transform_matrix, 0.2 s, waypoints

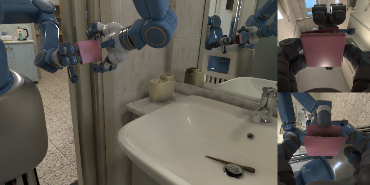R 318 -194 1121, -19 93 -31, 7 -30 -95, 74, tips 0 -49 116, 15 48 117, -15 47 117. L 300 -156 1109, 18 -95 24, 98 18 0, 58, tips 0 41 115, 16 -39 117, -15 -40 117. Camera -6 -704 1196, 66 67 -33, 72 -69 2
right matrix: 0.978 0.074 -0.195 0.318 0.208 -0.301 0.931 -0.194 0.011 -0.951 -0.310 1.121; gripper: 0.074; thumb: 0.000 -0.049 0.116; index: 0.015 0.048 0.117; middle: -0.015 0.047 0.117
left matrix: 0.045 0.983 0.179 0.300 -0.237 0.185 -0.954 -0.156 -0.970 0.001 0.241 1.109; gripper: 0.058; thumb: 0.000 0.041 0.115; index: 0.016 -0.039 0.117; middle: -0.015 -0.040 0.117

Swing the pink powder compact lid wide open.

right matrix: 0.978 0.074 -0.195 0.318 0.208 -0.301 0.931 -0.194 0.010 -0.951 -0.309 1.121; gripper: 0.057; thumb: 0.000 -0.038 0.116; index: 0.015 0.037 0.117; middle: -0.015 0.036 0.117
left gripper: 0.043; thumb: 0.000 0.021 0.109; index: 0.015 -0.023 0.113; middle: -0.015 -0.024 0.113
